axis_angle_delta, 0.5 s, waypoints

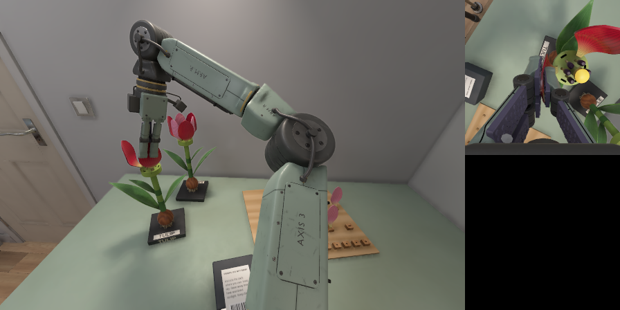R 573 332 362, -22 18 -96, 66 75 -1, 2. Base. Head 14 31. Camera 243 22 591, 83 21 -52, 24 -97 0

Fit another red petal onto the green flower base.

position: 0.2 0.4 -1.2; gripper: 0.0
base: 0.0 0.0 0.0
head: -0.1 0.0
